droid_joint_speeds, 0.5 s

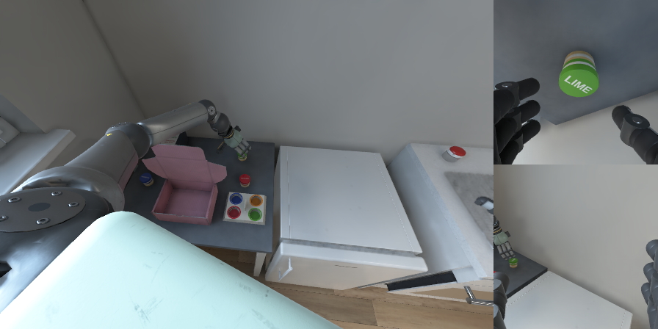R joints -21 59 37 112 -43 32 136, 530 -365 465, 66 74 -7, 73 -63 24, 126, tips 0 -75 145, 23 74 147, 0 74 147, -23 74 147. L joints 54 45 -64 64 -52 -15 -18, 688 348 92, 39 -15 -91, 35 94 0, 70, tips 0 45 145, 23 -42 147, 0 -42 147, -23 -42 147. Torso joints 916. Base. Head 26 52. Camera 122 32 785, 55 27 -79, 44 -90 0

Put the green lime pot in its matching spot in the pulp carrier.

[0.00, 0.00, 0.00, 0.00, 0.00, 0.00, 0.00, 0.00, 0.000, 0.000, 0.000, 0.000, 0.000, 0.000, 0.000, 0.000, 0.000, 0.000, 0.000, 0.000, -0.02, -0.21, -0.07, -0.41, 0.17, 0.11, -0.20, 0.48, 0.000, -0.008, -0.001, 0.000, 0.005, 0.000, 0.000, 0.005, 0.000, 0.000, 0.005, 0.000, 0.000, 0.000, 0.000, 0.000, 0.00, 0.00]
